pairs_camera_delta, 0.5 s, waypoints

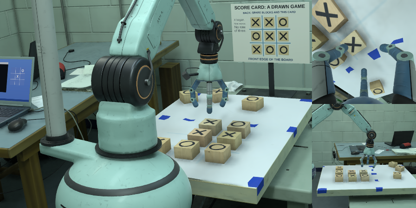R 182 4 1777, 3 96 27, 8 -27 96, 86, tips 0 -51 147, 44 25 147, -45 26 147. Base. Camera 657, -10 -95 -31

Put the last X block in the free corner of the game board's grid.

position x=+31 y=-65 z=+161 rotation rx=+22.5 ry=+16.7 rz=+16.1 grip=+1 thumb thumb_x=+0 thumb_y=-1 thumb_z=+0 index index_x=+0 index_y=+0 index_z=+0 middle middle_x=+0 middle_y=+0 middle_z=+0 | base forward=+0 left=+0 turn_left=+0.0
